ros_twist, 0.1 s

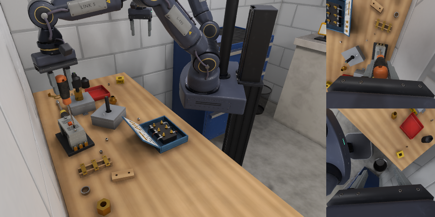R 401 -39 1143, 0 0 -100, 100 5 0, 76. L 491 538 1103, 0 -1 -100, 57 82 0, 33. Base. Camera 51 1092 1425, 17 -83 -53, -98 -20 0

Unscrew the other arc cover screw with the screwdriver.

right_twist: {linear: {x: 0.000, y: 0.000, z: 0.000}, angular: {x: 0.00, y: 0.00, z: 0.00}}
right_gripper: {position: 0.076}
left_twist: {linear: {x: 0.002, y: -0.002, z: -0.028}, angular: {x: 0.01, y: -0.04, z: -1.08}}
left_gripper: {position: 0.000}
cmd_vel: {linear: {x: 0.000, y: 0.000}, angular: {z: 0.00}}
